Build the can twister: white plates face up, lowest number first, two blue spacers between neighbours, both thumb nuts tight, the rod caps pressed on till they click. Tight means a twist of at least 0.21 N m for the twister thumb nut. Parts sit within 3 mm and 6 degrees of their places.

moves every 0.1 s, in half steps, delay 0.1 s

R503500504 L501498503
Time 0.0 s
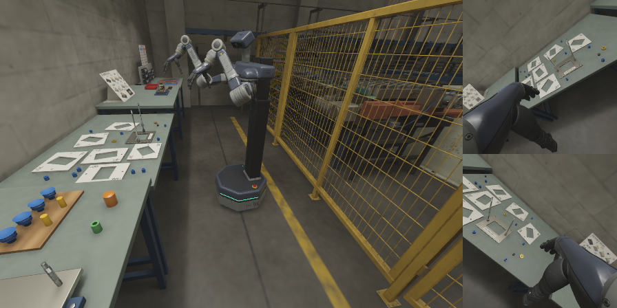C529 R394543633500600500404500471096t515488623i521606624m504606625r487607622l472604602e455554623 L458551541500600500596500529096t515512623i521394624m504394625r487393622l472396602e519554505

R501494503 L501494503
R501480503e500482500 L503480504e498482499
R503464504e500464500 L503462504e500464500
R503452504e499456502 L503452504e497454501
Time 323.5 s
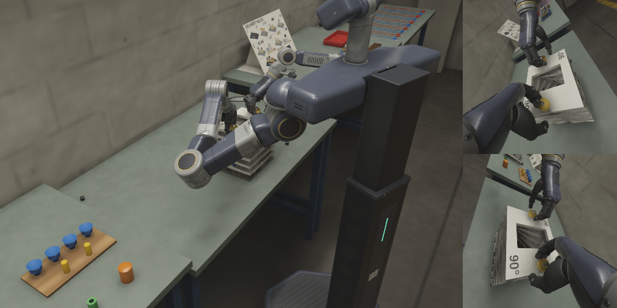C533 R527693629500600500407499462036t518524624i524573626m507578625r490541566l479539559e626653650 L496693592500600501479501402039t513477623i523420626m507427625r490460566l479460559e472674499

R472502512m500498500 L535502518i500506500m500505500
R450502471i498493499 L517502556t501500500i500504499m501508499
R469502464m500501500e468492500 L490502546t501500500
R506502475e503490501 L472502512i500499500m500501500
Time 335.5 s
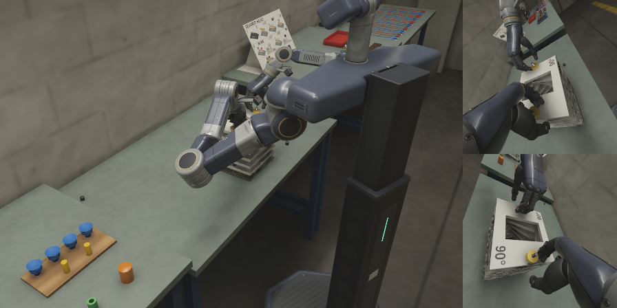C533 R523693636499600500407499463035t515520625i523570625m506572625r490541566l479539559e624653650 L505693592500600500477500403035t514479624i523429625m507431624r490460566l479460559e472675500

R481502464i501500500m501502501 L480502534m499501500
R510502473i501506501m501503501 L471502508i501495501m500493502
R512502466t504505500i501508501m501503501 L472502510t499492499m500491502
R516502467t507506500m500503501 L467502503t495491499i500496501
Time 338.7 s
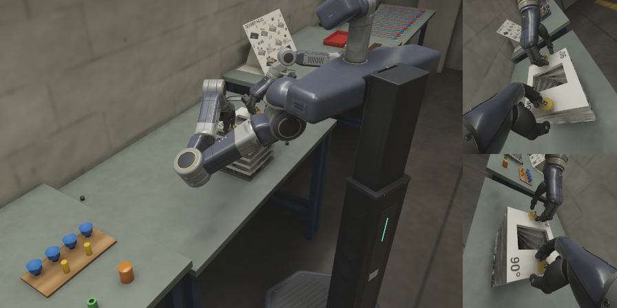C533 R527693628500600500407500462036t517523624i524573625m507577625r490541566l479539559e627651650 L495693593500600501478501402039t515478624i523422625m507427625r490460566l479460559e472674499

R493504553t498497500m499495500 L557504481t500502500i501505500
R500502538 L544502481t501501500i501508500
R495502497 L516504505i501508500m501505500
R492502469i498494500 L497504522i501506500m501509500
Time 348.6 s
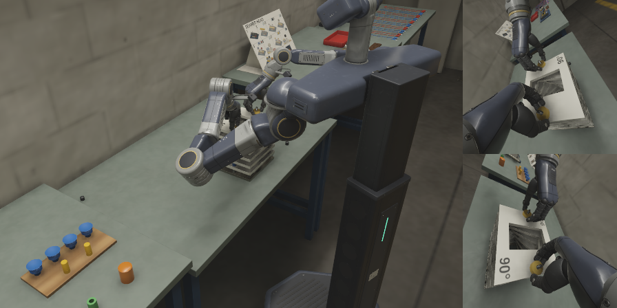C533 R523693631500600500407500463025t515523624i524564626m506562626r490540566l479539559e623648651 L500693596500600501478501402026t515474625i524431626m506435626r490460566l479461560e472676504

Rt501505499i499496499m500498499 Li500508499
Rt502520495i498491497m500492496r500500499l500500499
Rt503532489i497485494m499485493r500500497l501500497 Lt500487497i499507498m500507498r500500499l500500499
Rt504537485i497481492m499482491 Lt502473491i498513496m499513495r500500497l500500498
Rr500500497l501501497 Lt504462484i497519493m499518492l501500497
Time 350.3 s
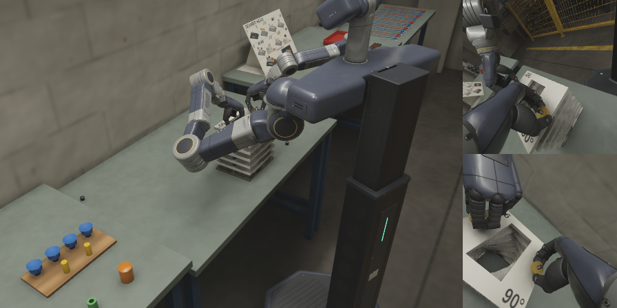C533 R523693631500600500410500543019t511527624i524560625m507561625r490541557l478541551e620635651 L500693596501600500413501450017t524470624i522436625m504440624r490459557l478460552e469671515

R508506497499512498500
R506506498499540498500 Lt486465484r499499500l500499500
R505506496499562498500t513535485i496481492r500501500e447488495
R505506496499568498500
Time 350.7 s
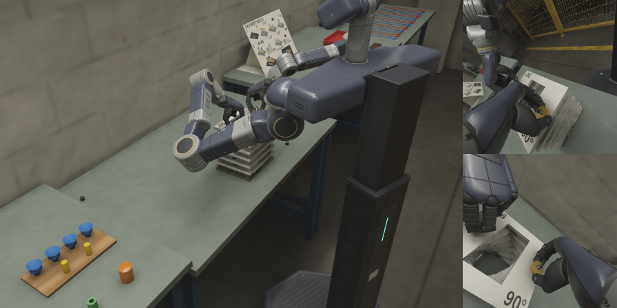C533 R523693631499600500413500550019t512527624i524561625m507561625r490542556l478541551e617634650 L500693596500600500413501450018t524471624i522436625m505440624r490458556l478459551e469671515

R505504496499558498500 Lt485465484i499520493
R505504496499534498500
hold
Li498518493
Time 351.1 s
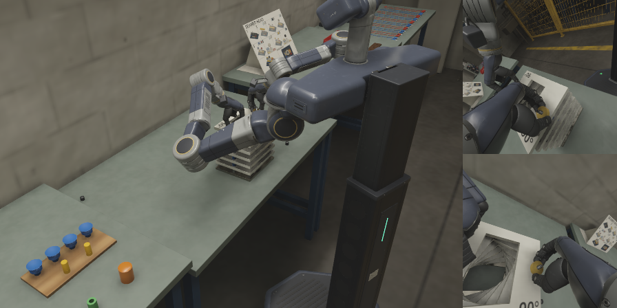C533 R523693631499600500443499582019t512527624i524561625m507561625r490543556l478541551e607633649 L500693596500600500413500450019t521471624i523437625m505439625r490457556l478458551e469671515

Rt514536484m498480490
Rt509523493i498488496m499488495 Lt495478493i499511497m500509497
R504504499t501504499i500498499m502498499 L501506497t499496499i499502499m500502499
Rt499498500i499500500m505504501 Lt500501500i499498500m500499500
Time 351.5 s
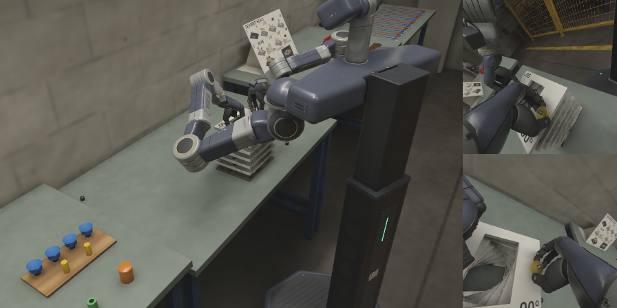C533 R523693631499600500444499583018t513527624i524562625m501558624r490543556l478541551e606633649 L500693595500600500413500450019t520471624i524437625m505438625r490457556l478458551e469671515

Rt498497500i499502500m502504500 Lt500502500i499497500m500497500
Rt499497500i499503500m501504500 Lt499503500i500496501m500497500
Rt501495500i500508500m501508500r500499501l500499501 Lt498505500i500493501m500494500r500501501l500501501
Rt503492500i500512500m501512500r500498504l500499504 Lt497507499i500488500m501490500r500500503l500500503
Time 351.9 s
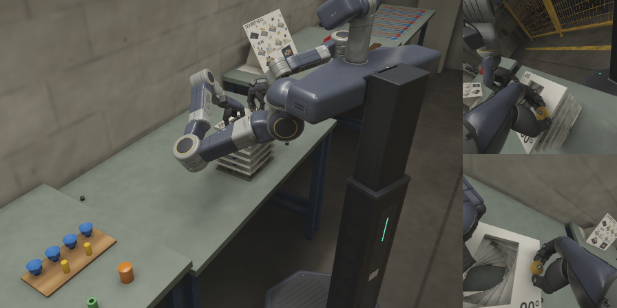C533 R523693631499600500444500583024t512524624i524563625m506563625r490543556l478541551e606633649 L501693595500600500413500451023t521474625i523436625m505436625r490457556l478458551e469671516

Rt504492501i500513500m501511500r500499503l500499503 Lt496504500i500487501r500501504l500501504
Rt504494501i499510500m500508500r500499507l501499506 Li500487501m501493501r501503505l501502506
Rm500505500 L504504499t498500500i501490501m501496501r501503504l501502504
R504504501499486498500t502502500i500501500m499501500r500499505l501499504 L504504499501484502500i501491501m501497501r500502503l501500502
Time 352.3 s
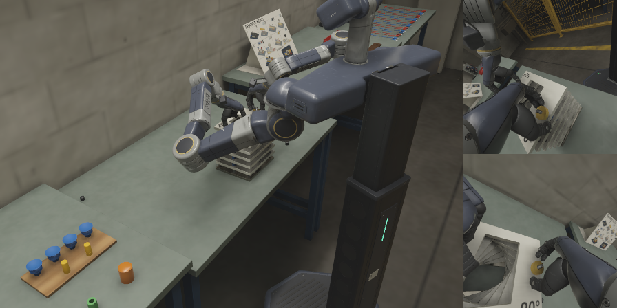C533 R523693631500600500444500583043t514518624i524577625m507576625r490541561l478540556e606633649 L500693595500600500412500452038t516480624i523428625m506427624r490459561l478459556e469671516

R504506499499452498500t501512499i500494500m499495499r500500501l500500501e546506510 L504506499499440503500i501493501m501497501r500500502l501500501
R506506498498424501500t501524495i500488499m499488498r500500498l500500498e576508512 L501506497499404503500t499500500r500500502l500500501
R506506498498414501500t502533490i499482497m500484496r500500497 L499506498499394503500i500497501
R506506500500414500500t499494501i501500500m501501501r499500500l501500500e563508504 L498506501501406502500m500500501r500499501l500501501
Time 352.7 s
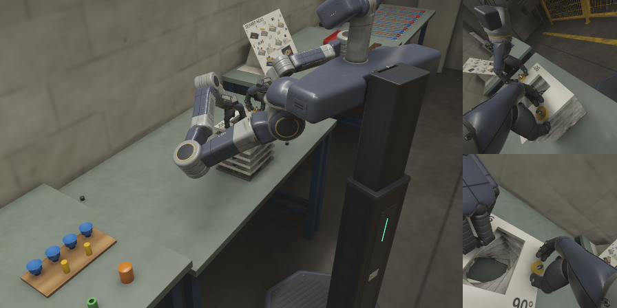C533 R523693631501600500426501567036t516524624i523576625m506574624r490540565l479539559e615633650 L501693595500600499431499428042t516480624i524422625m507424625r490461564l479460558e470674508

R500504506500418500500t498487502i501506502m501506502r500500502l500500502 L499506503500446500500i499500500r500499501
R499502504500422500500t496485502i501508502m500506502r500500502 Li499501500m500501501
R501504502498424501500t496488501i501506501m500504501r500500502 L497506499i499502500m499501501
R504506499498426501500t497493500i501506501m500503501 Li499503500
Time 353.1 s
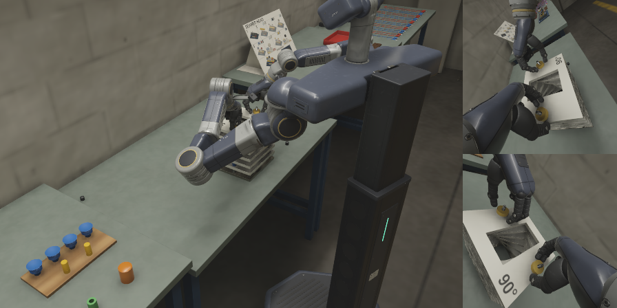C533 R523693630501600500400501503036t516521624i523571625m506573625r490540565l479539559e624637651 L501693596501600500477500403042t515480624i524422626m507425625r490460565l478461559e472675504

R493506498500440500500t499499500 Lm499500501
R468506500500468500500t501504500 Li500503500
R468506498t501505500 Li500503500
R497506491 Li500504500
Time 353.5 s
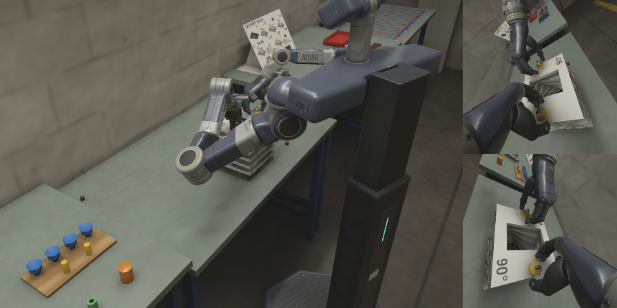C533 R520693631500600500407500463042t514516625i524574626m506574625r490540566l478539559e620646651 L501693596500600500477500403040t515480624i523424626m506426625r490460565l478461559e472675504

R514506478t501507500i500503501m500501501
R507506466499498498500t503508499i500502500
R519506468t506508499 Li500503500
R557506481t509511499i501500500
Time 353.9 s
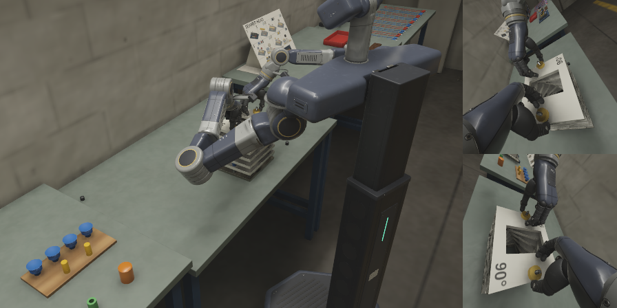C533 R520693629499600500407499463045t509515625i524576626m506575626r490540566l478539559e620646651 L501693596500600500477500403039t515480624i524425626m506427625r490460565l478461559e472675504

R563506506t508511499e561502498 Li500503499m500497500
R522506528t503503500i500498500m500499500 Li499503499
R489506542t499498501i499497500m500498500
R488506557t497496501m499496500 Li500499500m500501500
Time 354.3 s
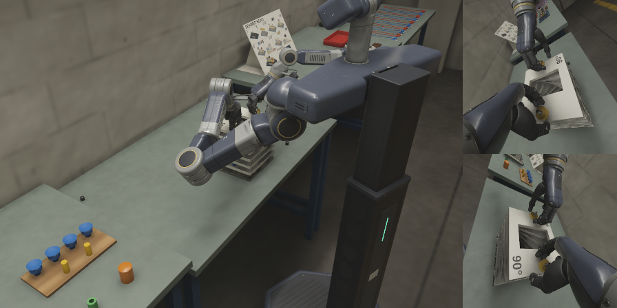C533 R528693628499600499408499462036t518525624i524575626m507577626r490540566l478539559e628646650 L501693595500600500477500403039t515480624i524429625m506424625r490460565l478461559e472675504

R484506539m499495500 Li500498501
R458506501t499498500i499495499m499496500e454492501 Lm499502501
R454504469i499495499 Li500497501
R487504467 Li501495501
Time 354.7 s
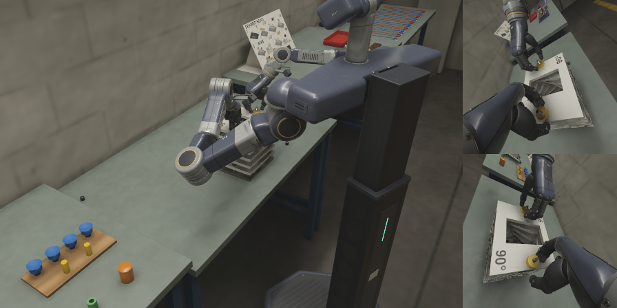C533 R521693634500600499407499462035t515521625i524571625m506571625r490540566l478539559e621647651 L501693595500600500477500403037t515480624i523430625m506426625r490460565l478461559e472675504

R513504468i500502500m500503501 Li501494501m500500501
R511504463t503505500
R521504468t506506500i501502501m501503501 Li501494501
R556504483t510509500i501502501e551502500
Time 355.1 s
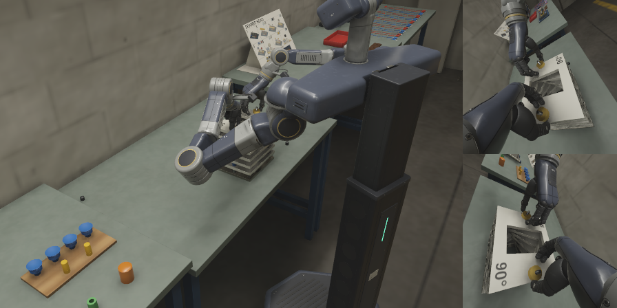C533 R520693629500600500407500463042t508514624i523571625m506571625r490540566l478539559e620646651 L501693596500600500477500403037t515480624i524429625m506428625r490460565l478461559e472675504

R562504509t508510499i501502500m501503501e561502498 Li501494501m501498501
R522506528t504506499e521502499 Li500495500
R489506542t499500500e485504501
R488506557t497497500 L500506500498500501500
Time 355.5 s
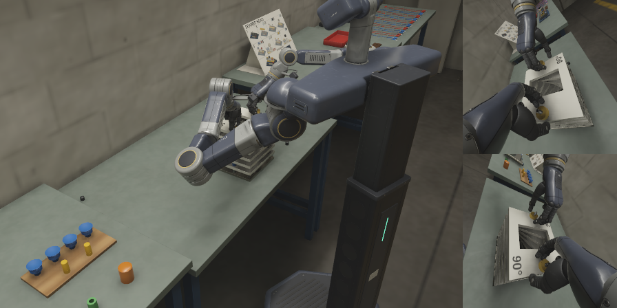C533 R528693628499600500407499462037t518523624i524574625m507577626r490540566l478539559e628646651 L500693595500600500477500403040t515480624i524426626m506426626r490460565l478461559e472675504

R496506539m498496500 Li500500499
R492506496i498495500m498497500 Li500501500
R489506468i498493500m499498500 Lm499499500
R495504472i499495500 Li500502500
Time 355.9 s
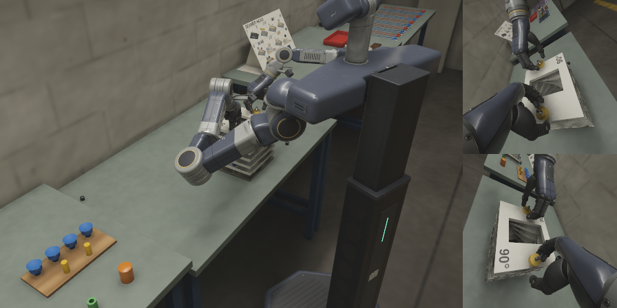C533 R524693634500600499407499462038t515521624i524576625m506572625r490540566l478539559e625647651 L500693596500600500477500403040t515480624i524424625m507428625r490460565l478461559e472675504

Rm500501501 Li500502500
Lm500498501
Ri501501501m500502501 Li500503501
Rt500504500i501496500m501496500
Ri501496500 Li499504500
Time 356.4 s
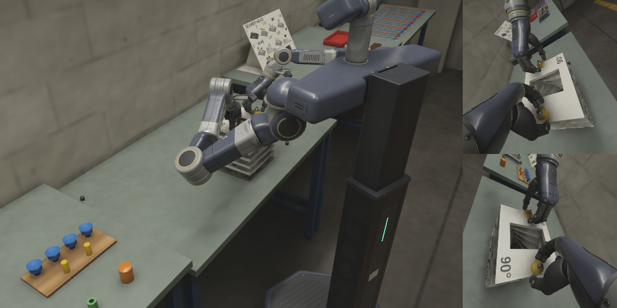C533 R523693631500600500407500462035t515521624i523570625m506571625r490540566l478539559e623646651 L500693596500600500477500403040t515480624i524425625m506427625r490460565l478461559e472675504

Rt500504500i500495500m500495500
Rt500503500i500496500m500496500 Li499504499
Rt500503500i500495500m500496500
Rt500498500i500495500m500495500
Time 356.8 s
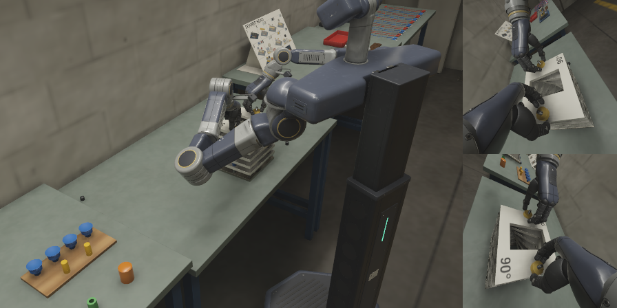C533 R523693630500600499407500462027t515524624i524567625m506566625r490540566l478539559e623646651 L500693596500600501477501403039t515480624i523427626m506426626r490460565l478461559e472675504

Ri500495500m500495500
Ri500494500m500501500
Ri500494500
Rt500505500i499497499m500497499 Li501500500
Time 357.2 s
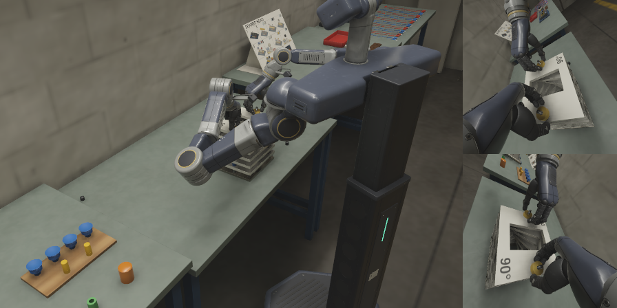C533 R523693630500600499407499462025t515523624i524563626m506563626r490540566l478539559e623646651 L500693596500600501477500403038t515480624i523428625m506425625r490460565l478461559e472675504

Rt501519496i498491496m500490496r500500498l501500498
Rt503531490i497484493m499484493r500500497 Li501499500m500501500
R505506503501514497500t504534486i497481492m499482492r500500497l501500497
R505506503501544497500i497482493r500500497
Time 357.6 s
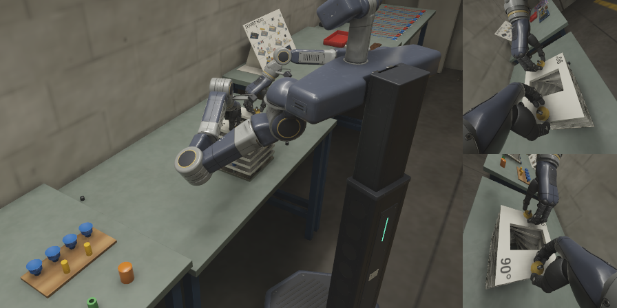C533 R523693630500600499407500462020t515526624i524561625m506562625r490540564l479539558e623646651 L500693596500600501477500403038t515480624i524428625m506425625r490460565l478461559e472675504

R505506503502566499500t505534486i497482493m499481492r500500497l500500498e513446500 Li500498501
R506506504502574499500r500500497l500500498
R506506504499576498500t510534486i497485494m497480491r500500497l500501498
R508506506499576498500 Li500498500
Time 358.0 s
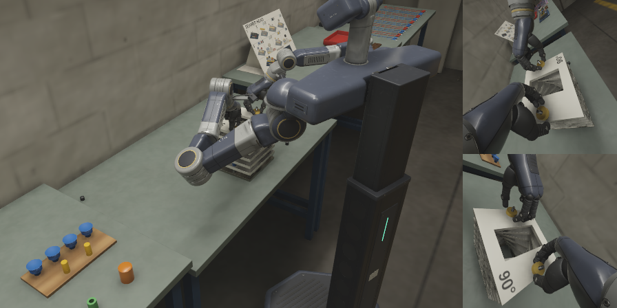C533 R523693630500600500400500503018t509527623i524558624m508563625r490540561l479539555e624636651 L500693595500600501477500403039t515480624i524428625m506426625r490460565l478461559e471675504

R508506506499562498500t515534486m498480491r500501497l500501498
R508504506499534498500 Li499498500
hold
Rt516533486m499479490r500501499l500501498
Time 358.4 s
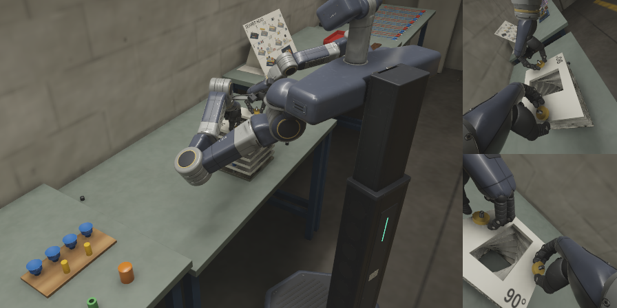C533 R523693630500600499410500543017t508528623i525558625m506563625r490541557l478541553e619632650 L500693595500600500477500403038t515480624i524428625m506427625r490460565l478461559e471675504

Ri495485493m498480491
R507506502t510519495i497491497m499489496l500500499
R504506499t501502500i500499500m501499500r500499500l500499501 Li500497501
R504504499t499499500i501501500m502501500
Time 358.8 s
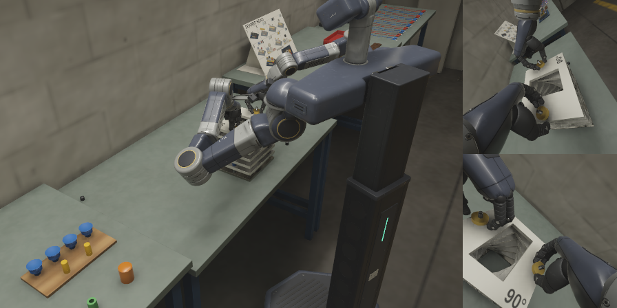C533 R523693630500600500410500543018t509528623i524558625m504563625r490542557l478541551e619632650 L500693595500600500477500403038t515480624i523427625m506427625r490460565l478461559e471675504

Rt500498500i500503500m501502500
Rt500497500i500504500m501503500
R504506499500500500500t502494500i501511500m501507500r500500502l501500502 Lm501499501
Rt505494500i501516500m500511500r500501504l500500503 Li501496501
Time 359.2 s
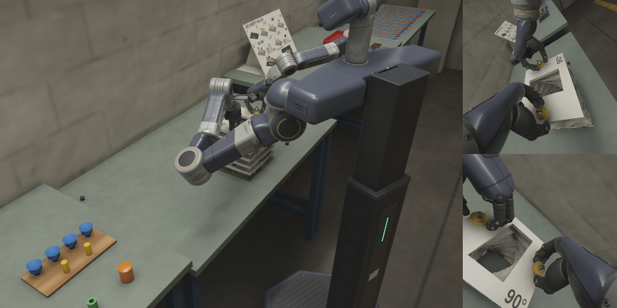C533 R523693630501600500410501544023t508524623i525560625m506566625r490541557l478541552e618632650 L500693595500600500477500403038t515480624i523428625m506427625r490460565l478461559e471675504

Rt507495501i500516501m500511501r500500504l500499503
Rt507496502i498512501m500508501l501498503 L501506497
Rt506498501i497508500m500505501r500500502l501498503 Li500496500m500499500
R504506501499486498500t505500501i497503500m500501501r500500505l501500504e511490501
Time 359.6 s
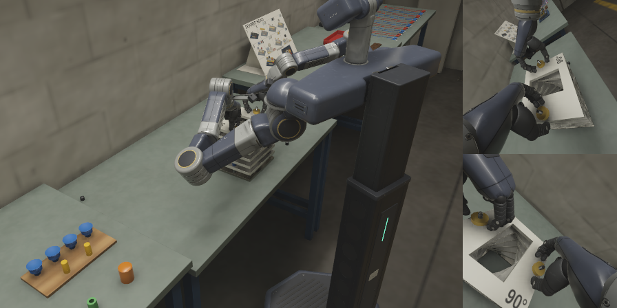C533 R523693630500600500410500544041t513519624i525576625m507576625r491541561l478539556e618632650 L500693595500600500477500403038t515480624i524427626m507426626r490460565l478461559e471675504

R506506500499458498500t503506500i499497500m500498500 Li500496500m499499500
R506506500499436498500t501516497i500490500m500493499r499500500l500501500e533518504 Li501496501
R505506503500428500500t500526493i500485498m500488497r499500497l500500497 Li501496501
R506506504498426501500t501524493i500486498m499489497
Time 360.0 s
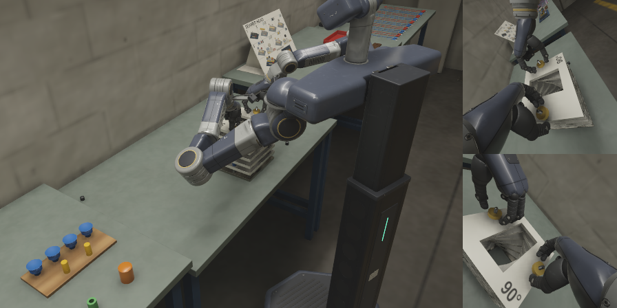C533 R523693630501600500403501524039t517522624i523578625m506575625r491541565l479539559e622632650 L500693595500600500477500403039t515480624i523427625m506426625r490460565l478461559e472675504

R504504507498428501500t498491501i501501501m500504502r500500502l500500502
R500502506501440502500t495486502i501508503m500507503r500500502l500500502e494572500
R499502503501466502500t493484501i501509502m501507502r500500502
Ri501507501r500500502l500500501
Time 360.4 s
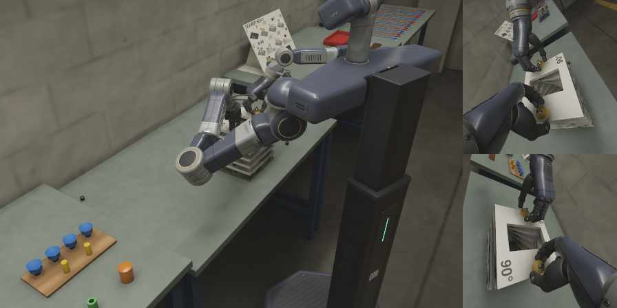C533 R524694630501600500404501471026t519527624i523568624m506570624r490540564l479539558e624644651 L500693595500600500477500403039t515480624i524427625m506426625r490460565l478461559e472675504

R504506499t499500500i501508501 Lm500500501
Rt501504500r500500501
Rt501507500i500497500m500496500
Rt501506500i500495500 Li500496500m501500500
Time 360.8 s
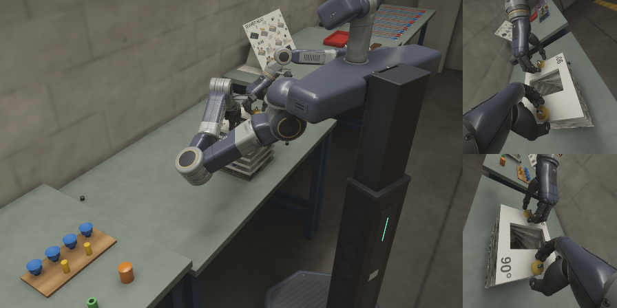C533 R523693630500600500407500463041t514517624i524572625m507574625r490540566l478539559e623646651 L500693595500600500477500403039t515480624i524427626m506426625r490460565l478461559e472675504

Rt501505500m500495500
Rt500504500i500495500m500495500
Rt500499500i500495500m500495500
Ri500494500m500495500 Li499498501
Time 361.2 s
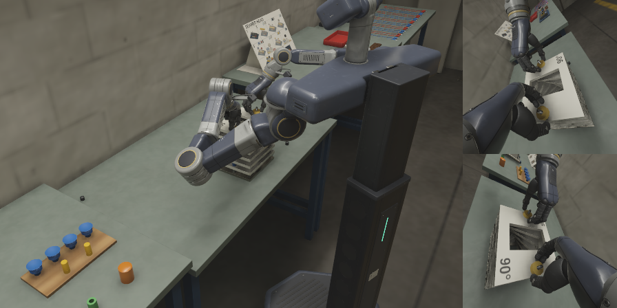C533 R523693630499600500407499463031t515523624i524570626m507569625r490540566l478539560e623646651 L500693595500600500477500403040t515480624i524425625m507426625r490460565l478461559e472675504

Ri500494500m500495500 Lm500501501
Ri500493499m500495500 Li500499501
Ri500493499m500499500 Li500499500
Ri500493499
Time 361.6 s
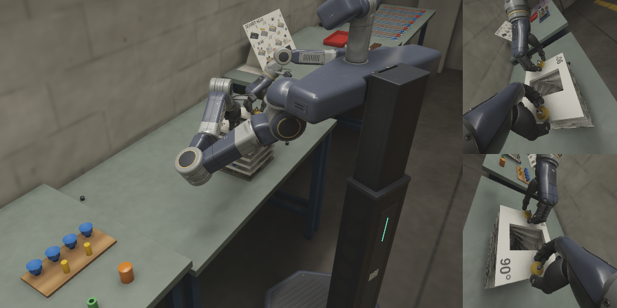C533 R523693630499600500407499463026t515522624i524565626m507563626r490540566l478539560e623646651 L500693595500600501477501403039t515480624i523425626m507426626r490460565l478461559e472675504

R507506502t501505499i499498499m500497499 Li500499500
Rt502519495i498492497m499491496r500500498l501500498
Rt503531490i497485494m499485493r500500497 Li500499500
Rt504535487i497482493m499482492r500500497l501501497 Li500500501m499500500
R507506502499512498500r500500497 Li500501500
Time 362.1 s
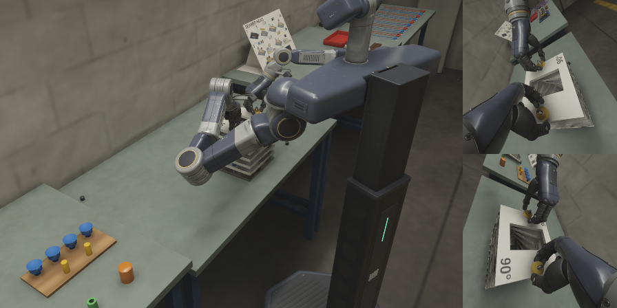C533 R523693630500600500407500463021t514526624i523562625m506562625r490540564l479539558e623646651 L500693595500600501477501403039t515480624i524426626m507427626r490460565l478461559e472675504

R505506503499540498500i497481493m499482492r500500497l501500498
R506506504501562497500r500500497l500500498e511450501 Lm500499500
R506506504501572497500i498483494r500500497l500500498
R506506506499576498500t511534486m498481491l500500498
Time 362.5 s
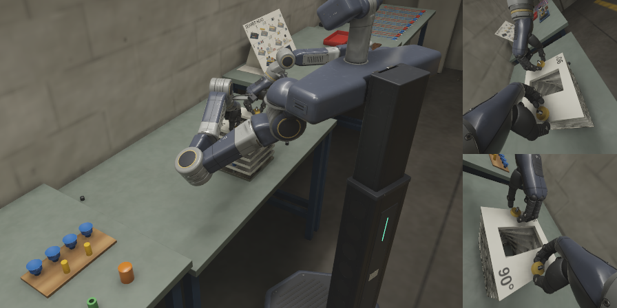C533 R523693630500600500400500494019t508526623i523559625m507562625r490540561l479540555e625641651 L500693595500600501477501403039t515480624i524425626m506426625r490460565l478461559e472675504

R508508506499576498500t515534486i497486494r500501497l500501498 Lm501500500
R508506506499566498500t518535487i496488495m499482492l500501498 Li500502500
R508506506499538498500
Rt516534486r500501499l500501499 Li500502500
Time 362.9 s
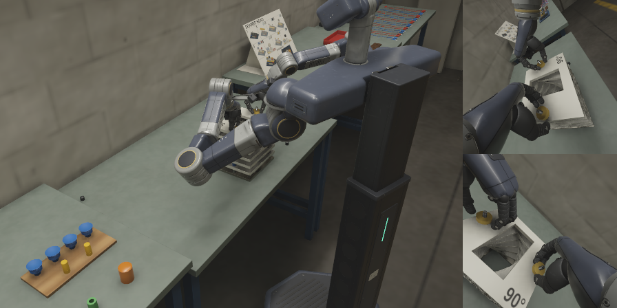C533 R522693630499600499409500541018t511527624i524557624m507563625r490541557l478541552e620633650 L500693595500600501477501403040t515480624i524425626m507426625r490460565l478461559e472675504

Li500503500
hold
R508506506t507521494i498492497m498487496 Lt500503500i500499500m500496500
R504506501t500504499i500499499m499498499
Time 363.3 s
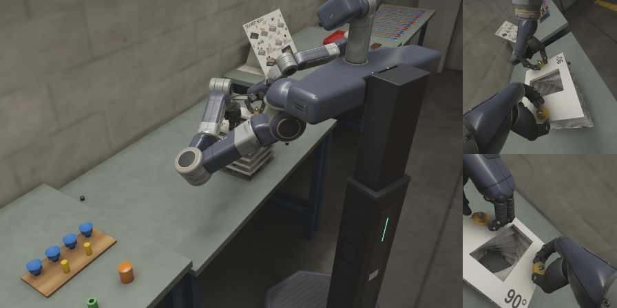C533 R523693630500600499409500542018t513527624i524557625m508564625r490542557l478542552e619633650 L500693595500600501477501403039t515480624i524426626m507426625r490460565l478461559e472675504

R504506499t499499500i500501500m500501500 L503500497t500502500m499496500
R504506499t500498500i500503500m501502500 L503484497
Rt500497500i500504500m501503500 L501466497i500499500m500499500
Rt501495500i500509500m500506500r500499502l500499501 L501452496m500501500
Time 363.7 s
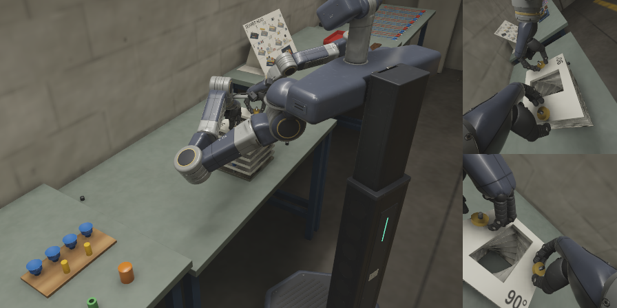C533 R522694630500600499410501543022t512525624i524559624m508565625r490542557l478542552e618633650 L500691595500600500477500403044t515482624i524425625m506422625r490460565l478461559e471675504

Rt502488501i501518501m500514501r500499504l501498503 L496450487
Rt503488501i500518501m499515501l500499502 L484458472e494476483
Rt504489501i499515501m498513501r500501504l501499505 L477468463m500501500e500484468
Rt503494500i498510500m498509501r500500504 L480480465e502492470
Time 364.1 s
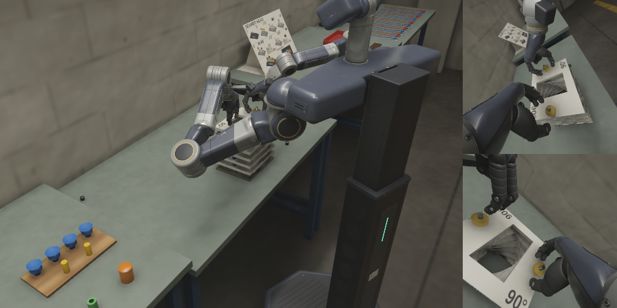C533 R522693629500600499410501544047t514514624i524576625m507577625r490541561l478540554e618632650 L498681591499600500477500403044t515483624i524424625m506423625r490460565l478461559e469669504

R503500501i499507500r500501503l501499504 L485488474
R503486503t500502500i500503500m500502501r500499503l500500503
R503466503t500515499i500493500m500495500r500499501l500500501e503476497 L499498498
R507450502t501528495i500485499m500487497r500500498l500500498
